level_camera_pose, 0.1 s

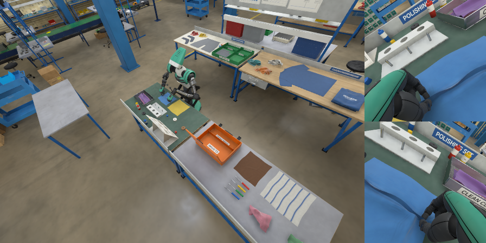R -502 1638 1910, 12 98 -13, -75 0 -66, 0, tips 16 46 121, 16 61 124, 6 45 63, -10 43 56, -22 42 51. L -387 1637 1751, -10 99 14, 79 -1 61, 0, tips 16 -44 121, 17 -58 124, 7 -44 63, -10 -41 57, -22 -41 52. Base. Camera 1656, -9 78 62, 99 12 0
R375910728512598487425500434000t500500500i500500500m500500500r500500500l500500500 L403909688490599514579499561000t500500500i500500500m500500500r500500500l500500500 B500500500

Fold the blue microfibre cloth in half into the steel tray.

R374904728511598486425499434000t500504499i501496499m500500501l501499500 L403904688489599512580501560000t501489496i502513495m500500499r499499499
